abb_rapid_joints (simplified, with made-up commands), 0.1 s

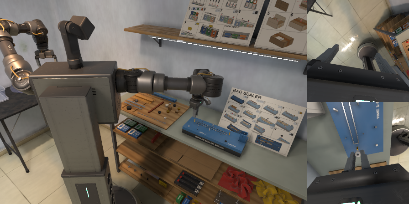R joints 90 103 -102 107 -79 -3 -137, 245 -642 115, 0 0 -100, -78 62 0, 17. L joints 136 37 -135 93 -75 34 136, 534 380 359, 0 0 -100, 0 -100 0, 110. Torso joints 807. Base. Camera -819 -331 864, 86 -2 -52, -3 -100 -1
T_ROB_R: MoveAbsJ [90.4,102.9,-101.7,107.5,-79.1,-3.3,-137.1], v10, fine, tool0;
T_ROB_R: g_MoveTo 17.0;
T_ROB_L: MoveAbsJ [135.9,37.2,-134.9,93.2,-75.0,34.2,136.2], v10, fine, tool0;
T_ROB_L: g_MoveTo 110.0;
Set_torso [807.2];
Set_base [0.0,0.0,0.0];

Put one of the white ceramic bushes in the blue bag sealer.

T_ROB_R: MoveAbsJ [88.1,103.0,-99.7,107.4,-79.1,-2.9,-137.0], v100, fine, tool0;
T_ROB_R: g_MoveTo 13.3;
T_ROB_L: MoveAbsJ [136.1,37.1,-134.9,93.0,-75.1,34.4,136.1], v10, fine, tool0;
Set_torso [805.6];
